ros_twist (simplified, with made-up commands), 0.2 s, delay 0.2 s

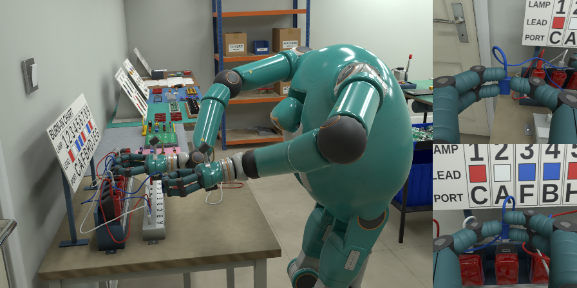R 675 106 179, 100 -1 2, -1 -100 2, 4, tips 0 -12 129, 12 7 132, -12 11 131. L 541 295 190, 99 8 -11, 8 -100 -2, 7, tips 0 14 129, 12 -8 131, -12 -13 130. Base. Camera 513 1313 587, -10 -95 -29, -99 12 -4

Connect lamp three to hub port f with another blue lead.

right_twist: {linear: {x: 0.004, y: -0.002, z: -0.037}, angular: {x: 0.00, y: -0.04, z: -0.05}}
right_gripper: {position: 0.000}
right_thumb: {thumb_x: 0.000, thumb_y: 0.000, thumb_z: 0.000}
right_index: {index_x: 0.000, index_y: 0.000, index_z: 0.000}
right_middle: {middle_x: 0.000, middle_y: 0.000, middle_z: 0.000}
left_twist: {linear: {x: 0.000, y: 0.000, z: 0.000}, angular: {x: 0.00, y: 0.00, z: 0.00}}
left_gripper: {position: 0.000}
left_thumb: {thumb_x: 0.000, thumb_y: 0.000, thumb_z: 0.000}
left_index: {index_x: 0.000, index_y: 0.000, index_z: 0.000}
left_middle: {middle_x: 0.000, middle_y: 0.000, middle_z: 0.000}
cmd_vel: {linear: {x: 0.000, y: 0.000}, angular: {z: 0.00}}
